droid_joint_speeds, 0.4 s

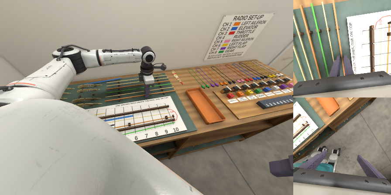R joints 131 60 -97 129 -56 98 -109, 297 -225 269, 0 0 -100, 0 -100 0, 128. L joints 78 50 -84 91 82 -87 -3, 498 289 38, -1 0 -100, -69 -72 0, 14. Torso joints 396. Base. Head 34 49. Camera 135 44 503, 55 37 -75, 56 -83 0

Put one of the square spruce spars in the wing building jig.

[0.00, 0.00, 0.00, 0.00, 0.00, 0.00, 0.00, 0.00, 0.05, 0.02, 0.03, 0.04, 0.03, -0.07, 0.02, 1.00, 0.000, 0.000, 0.000, 0.000, 0.00, 0.00]
